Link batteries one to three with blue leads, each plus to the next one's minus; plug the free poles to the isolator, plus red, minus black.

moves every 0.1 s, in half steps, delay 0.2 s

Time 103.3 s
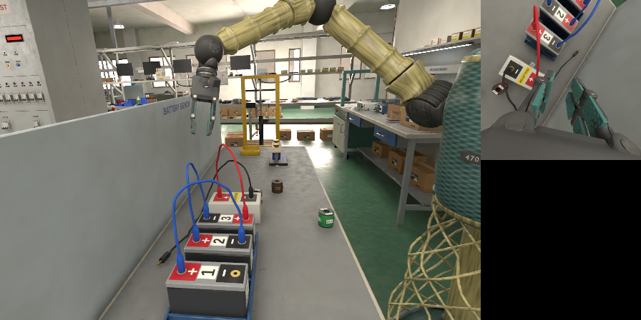C517 R467536446487594467402482488032e570446527

R470568455465512491500e450588533
R470572455466512493500e451592528
R470576451464512493500
R468578445464510493500
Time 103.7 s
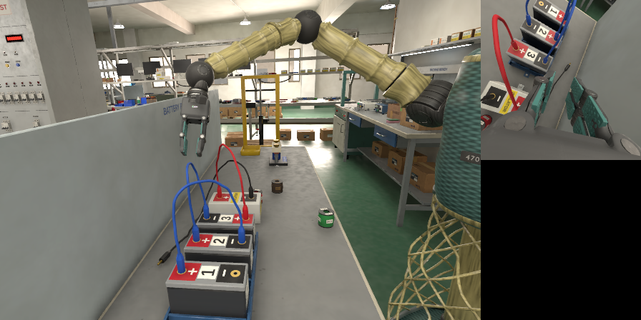C517 R460550437489584447401488502032e559463532

R466582446466510495500
R466586446467510497500
R471588447469508498500
R473592448471506498500e464630501
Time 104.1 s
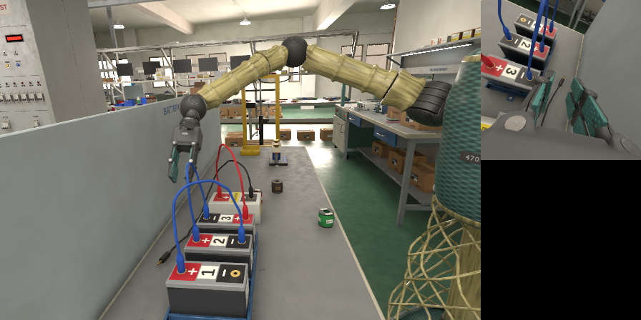C517 R452566426489569429401495512032e549486534

R478590453473504499500
R484588462478504500500
R490574471484504503500
R498556480
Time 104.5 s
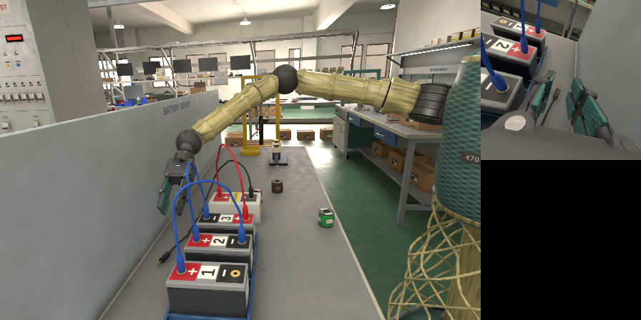C517 R446585416487554417401500516032e542511532

R503534487
R505518493498500500500
R503508495
hold
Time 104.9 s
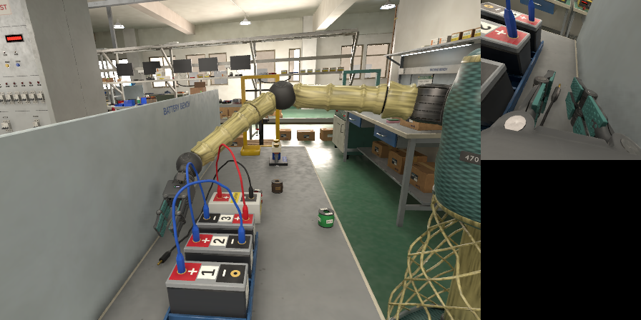C517 R445596413485549414401500517032e541519531

hold
hold
hold
hold
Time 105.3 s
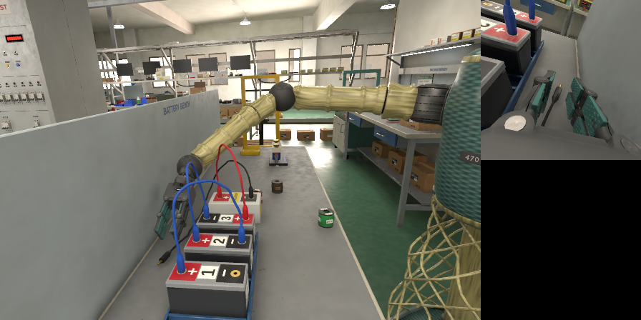C517 R445596413485548414401500517032e541519531

R497526484502498500500
R496548472
R496554472502498500500
R497538486
R501518494
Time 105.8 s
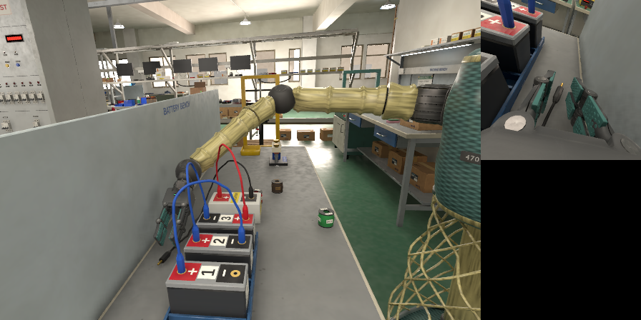C517 R445603409487549414401501516032e539524526

hold
R500502498500500500468
hold
hold
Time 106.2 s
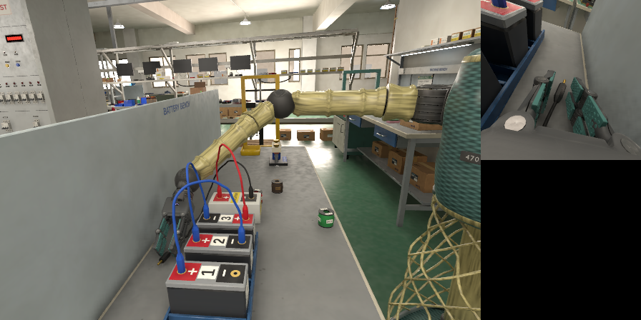C517 R444606408487549414401500515032e538526525

R502502500
hold
hold
hold
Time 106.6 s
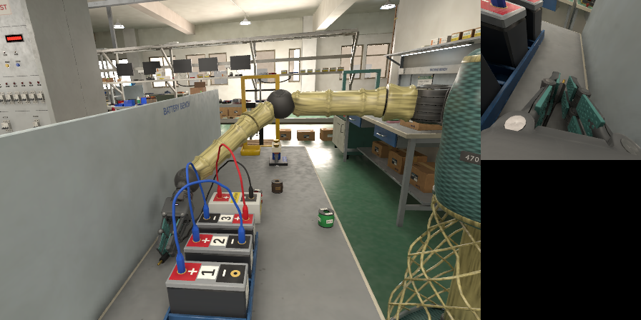C517 R444606408487549414401500515015e538526525

hold
R501466494508500500500e499466496
R499432486516498501500
R499410474527496501500
R503414463535494501500
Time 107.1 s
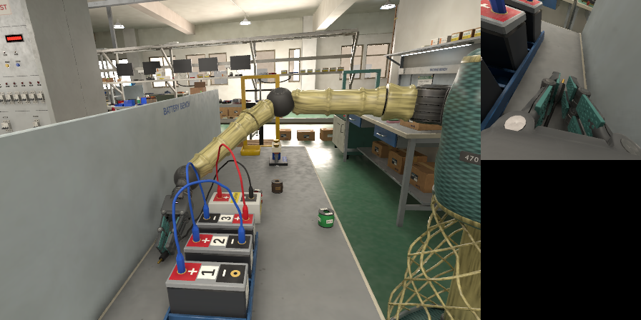C517 R444600407487553417401499515015e538519523

R501422453539494502500
R500434449540494504500
R499442443538494506500
R500448441538494508500
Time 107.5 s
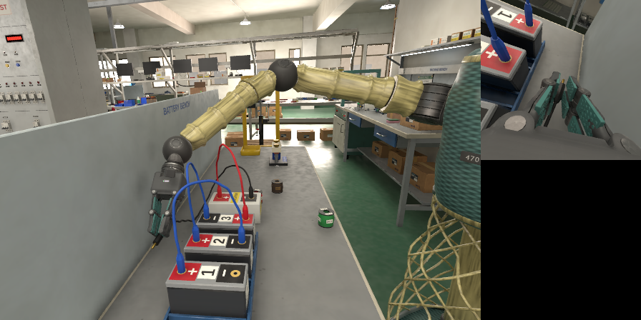C517 R444584398489573432401494510015e538493504

R502454438539494510500e519430376
R503458436537492511500
R503462436535490513500
R503462436536490515500
